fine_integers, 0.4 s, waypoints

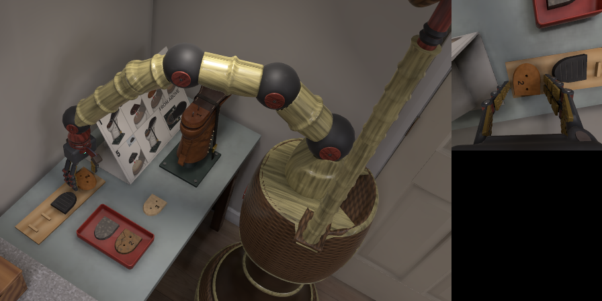R 718 180 37, 0 1 -100, 26 97 1, 81. Camera 101 928 1372, 14 -63 -76, -90 -39 16
71778,18038,3658,4064,31124,136,8064

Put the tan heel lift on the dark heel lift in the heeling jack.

71824,18001,3714,4061,31116,142,4061
